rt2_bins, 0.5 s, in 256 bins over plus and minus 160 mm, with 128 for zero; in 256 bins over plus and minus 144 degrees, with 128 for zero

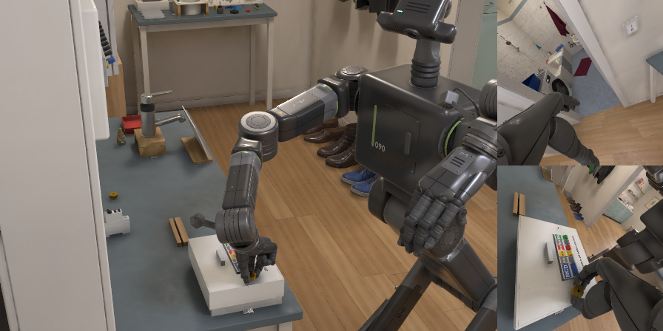R 455 -19 87, 0 0 -100, -84 -54 0, 16, tips 16 31 124, 24 62 124, 7 61 124, -9 40 60, -21 40 55. L 410 445 446, 0 0 -100, -100 0 0, 96, tips 15 12 123, 21 -106 124, 4 -106 125, -13 -107 122, -28 -104 102. Base. Camera 1105 1034 991, -47 -76 -45, -86 52 1

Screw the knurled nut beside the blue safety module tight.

0 128 128 128 128 128 96 253 128 129 127 128 128 128 128 128 128 127 129 126 128 128 126 128 128 128 128 128 128 0 128 128 128 128 128 128 128 128 128 128 128 128 128 128 128 128 128 128
